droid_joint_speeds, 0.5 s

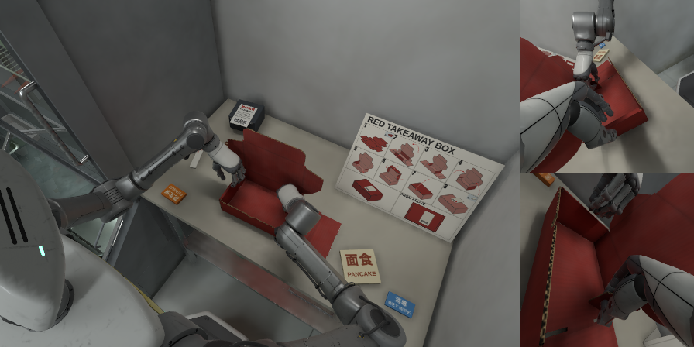R joints 39 40 -69 99 19 -36 24, 641 -71 834, 30 0 -95, 54 83 17, 0, tips 17 32 121, 21 48 120, 7 49 67, -11 47 60. L joints 28 22 -19 105 58 -96 -40, 583 139 903, -1 6 -100, -12 99 6, 25, tips 15 -32 134, 25 -74 137, 7 -72 137, -12 -70 132. Torso joints 809. Base. Camera 119 -300 1827, 48 32 -82, 53 -85 -2

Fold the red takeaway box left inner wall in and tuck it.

[0.00, 0.09, 0.02, 0.15, 0.02, -0.07, 0.02, 0.88, -0.003, -0.019, 0.000, -0.002, 0.023, 0.006, 0.000, -0.001, 0.009, 0.000, -0.003, 0.008, 0.07, -0.31, -0.32, -0.17, -0.53, 0.12, 0.46, 0.79, 0.000, 0.000, 0.000, -0.002, 0.011, -0.005, 0.000, 0.005, -0.002, 0.000, 0.000, 0.000, 0.003, 0.000, 0.000, 0.000]
